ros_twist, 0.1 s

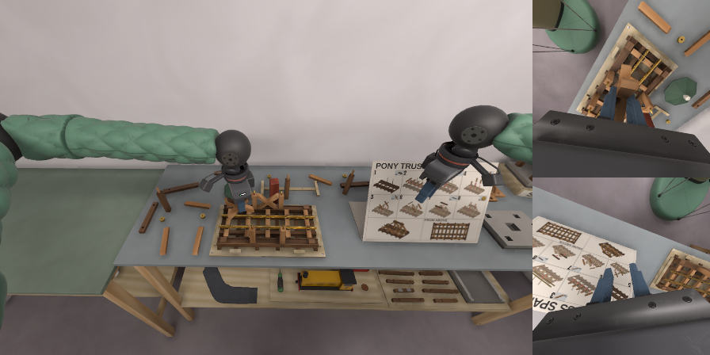R 541 -428 1161, 0 0 -100, -54 84 0, 30. L 548 89 1095, 0 0 -100, 92 38 0, 17. Base. Head 1 43. Camera 145 -1 1593, 73 2 -69, 3 -100 0

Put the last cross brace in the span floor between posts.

right_twist: {linear: {x: 0.000, y: -0.004, z: -0.002}, angular: {x: 0.00, y: 0.00, z: 0.00}}
right_gripper: {position: 0.030}
left_twist: {linear: {x: -0.027, y: -0.154, z: -0.014}, angular: {x: -0.01, y: 0.01, z: -0.69}}
left_gripper: {position: 0.000}
cmd_vel: {linear: {x: 0.000, y: 0.000}, angular: {z: 0.00}}
head: {pan: 0.00, tilt: 0.00}
